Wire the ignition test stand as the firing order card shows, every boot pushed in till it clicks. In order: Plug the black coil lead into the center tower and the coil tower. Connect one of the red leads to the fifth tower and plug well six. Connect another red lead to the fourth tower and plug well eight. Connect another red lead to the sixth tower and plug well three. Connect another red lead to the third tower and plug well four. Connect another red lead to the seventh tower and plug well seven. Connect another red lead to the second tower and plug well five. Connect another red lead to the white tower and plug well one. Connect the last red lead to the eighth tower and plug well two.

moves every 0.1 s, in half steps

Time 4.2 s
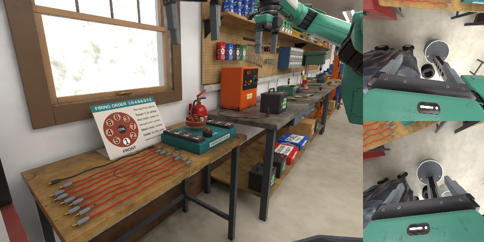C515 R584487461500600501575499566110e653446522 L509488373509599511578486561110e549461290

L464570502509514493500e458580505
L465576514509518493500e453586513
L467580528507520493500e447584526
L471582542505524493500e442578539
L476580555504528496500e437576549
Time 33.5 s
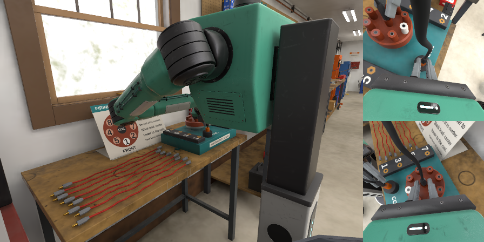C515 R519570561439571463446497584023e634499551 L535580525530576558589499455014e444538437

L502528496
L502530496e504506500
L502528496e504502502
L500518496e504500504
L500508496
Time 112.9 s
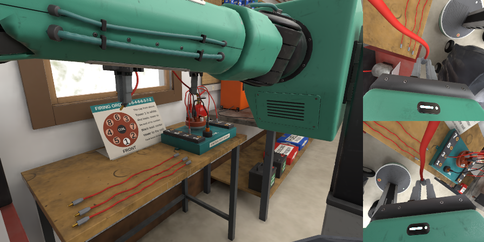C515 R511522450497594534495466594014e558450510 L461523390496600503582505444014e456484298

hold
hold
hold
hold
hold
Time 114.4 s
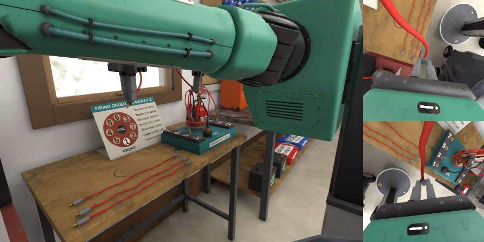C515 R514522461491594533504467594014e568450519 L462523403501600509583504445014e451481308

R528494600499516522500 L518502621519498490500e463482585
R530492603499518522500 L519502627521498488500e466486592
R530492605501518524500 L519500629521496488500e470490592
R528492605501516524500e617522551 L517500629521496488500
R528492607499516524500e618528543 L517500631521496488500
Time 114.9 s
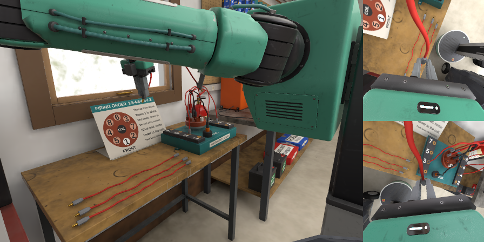C515 R521520489476591534525471593014e598455536 L466524437511596525585504448014e442478333

R528490607499518524500e619534539 L517500631521498488500
R530492607499518524500e616540529 L517500631521498490500
R528492607499518524500e615544521 L515500631521496490500
R528492607499518524500e612546513 L515500631521496488500
R529492609499518524500e605550506 L515504629519498488500
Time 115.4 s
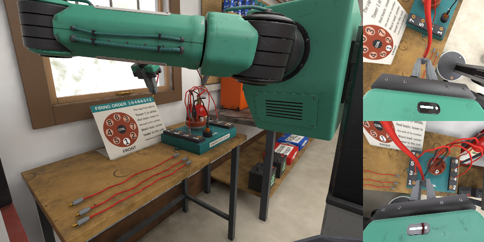C515 R527519516463585537543480588014e630465543 L470525470520589540587502451014e440480359

R529492609501518524500e597546499 L515506627519498488500
R529492609501518524500e590544494 L515506627521496490500
R526494608499516524500e577542489 L514508625521496490500
R522504600499516524500e563538489 L514512623519496490500
R518518587500514520500e545532491 L514518621517496490500
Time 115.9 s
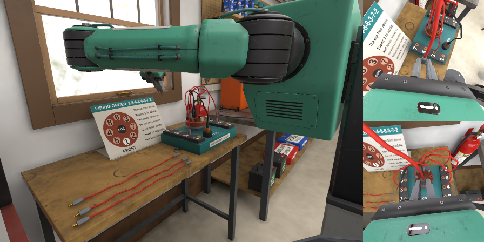C515 R535518549451575544561495579014e654477541 L474528508529578555588500453014e444488385

R510534569500510514500 L511530611515496492500
R500550550501508510500 L509546598511498493500
R492564533501506506500 L509564579509498495500
R486574520500502504500 L509580559508498497500
R485578514 L509598541e533560543
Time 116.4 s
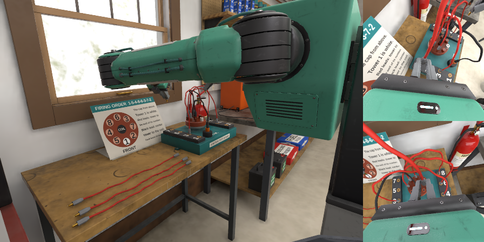C515 R535533563447571547567500575014e656484541 L478543533533571563589498454014e454502406

R485578510e471516511 L509608529e534562536
R485574510 L508610521e536566532
R483572512 L510604519e538562530
R483568512 L510590517e538552530
R483556512 L510570517
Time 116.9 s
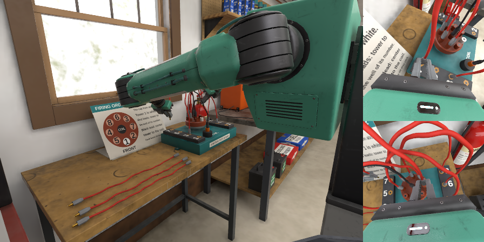C515 R530552567447571547567500575014e649489543 L480569540533570563589499455014e463518414

R485542510 L510552513
R489530505 L509534509
R494518501 L505518506
R496508500 L502508502
R498502498 L502502498
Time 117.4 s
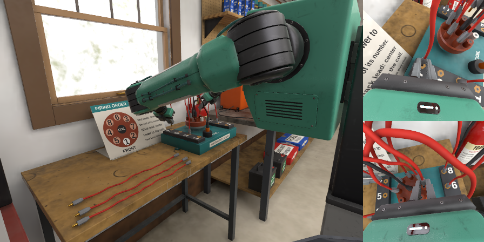C515 R527562570447571547567501575014e644493545 L482580544533570563589499455014e468523418

R500500498
L502498496
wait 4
L500496496
R497496494 L499496494
R497496492
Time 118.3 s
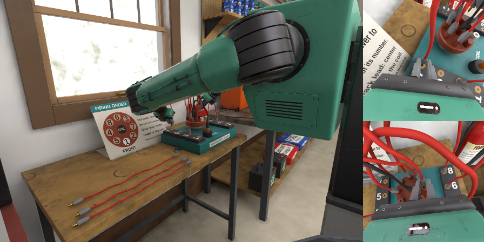C515 R527562570447571547567501575014e644493545 L482581544533570563589499455014e468523418

L499496494
hold
hold
R503502494 L502502496
R503508490 L501508494
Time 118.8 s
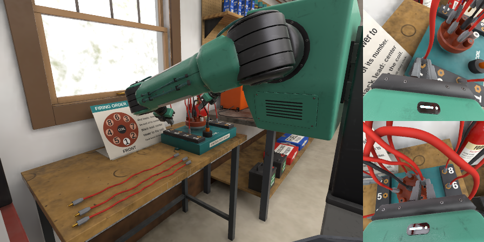C515 R527562570447571547567501575014e644493545 L482581544533570563589499455014e468524417

R503508490 L501508494
R499504494 L501504494
L502502496
R500500498
hold
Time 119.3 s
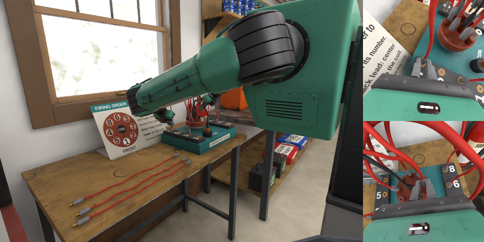C515 R527564569447571547567501575014e644494545 L482583544533570563589499455014e468525417

hold
R502496496
hold
hold
hold
R500502496 L500504496
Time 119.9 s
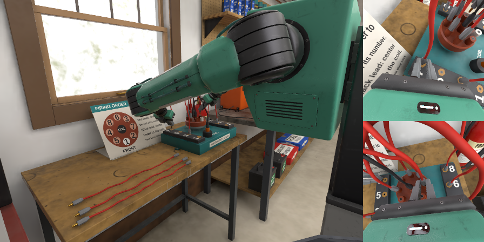C515 R527564569447571547567501575014e644494545 L482583544533570563589499455014e468525417

R502508496 L502510496
R502512496 L502512498
R502512498e488498503 L500512498
R500514498e486502504 L502514496e513510509
R500518496e488508501 L502518496e515510508
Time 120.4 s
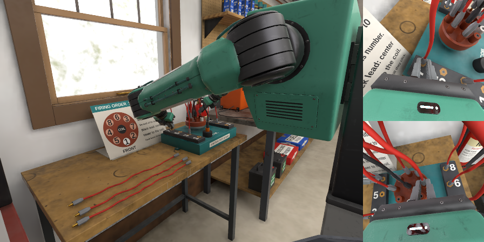C515 R527568569447571547567500575014e643495545 L482587544533570564589499455014e470527418

R500526496 L500526496e519514510
R500532496 L500534496e519518510
R500526496 L500528496
R500522496 L500522498
R500504496 L500506496
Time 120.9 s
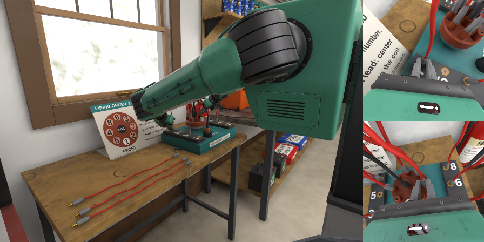C515 R527570569446569548567500574014e642496545 L482589544533569564589499455014e472529418

R500496496 L500496496
hold
R500498496 L500498496
L500500496
hold
hold
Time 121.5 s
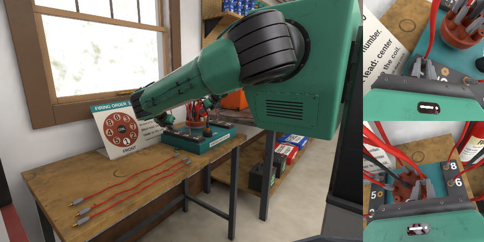C515 R527570569447571547567500575014e642496545 L482589544533570563589499455014e471528418

R500498496500500500510 L500500496500500500510
R500498496500500500509 L500500496500500500509
hold
hold
R505492493 L501490492
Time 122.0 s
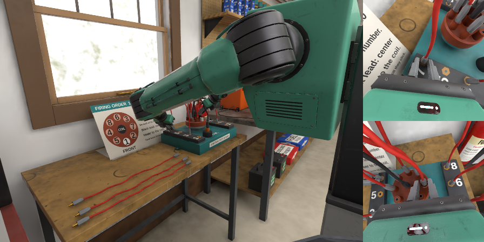C515 R527571569447571547567500575023e642496545 L482590544533570563589499455023e471528418

R511484489 L496482486
R516472484500498498500 L489476477
R520460480502496496500 L486470465498500502500
R521446475503492490500 L481468454494500505500
R525434475502488484500 L474470445491502507500e460460470
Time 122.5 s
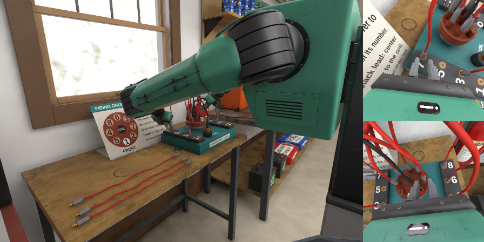C515 R531562565448572546564497577023e648492544 L479584537532572562589500455023e463524411

R526424477501482476500 L469478437485504510500e464458470
R524418479502476468500 L466484431481504512500e469462471
R520414480504472461500 L466492427478504515500e473462473
R518414480505470459500 L463494426476504517500e475460477
R513416476505470459521 L463494424476504517521e477460476
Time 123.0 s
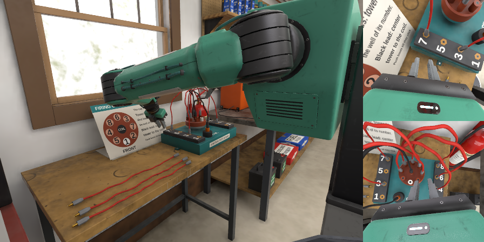C515 R537541560462584539542478588023e650480542 L470580519524585547588503452023e453512402

R509422473505470457500 L463494422476504517500e479460478
R498432464505468457500 L460494418474506517500e483462478
R485446453505468457500 L458494414472506517500e485464478
R469458443505470457500 L456494412472506519500e485462478
R458474432505470457500 L453496409472506519500e485464476
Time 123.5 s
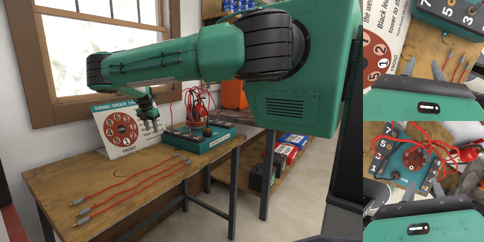C515 R537526551484592535508466594044e635466543 L460579500512596527585505448044e448501394

R447482424505470457500e372452489 L451494405472504519500e487464475
R440488416505470459500e361452480 L453492403470504520500e489466475
R438498415505470459500e358464472 L452494401470506520500e489468473
R440512416503470459500e357482464 L450498397470506520500e491474471
R443528422504472461500e362496459 L448498395472506519500e490476467
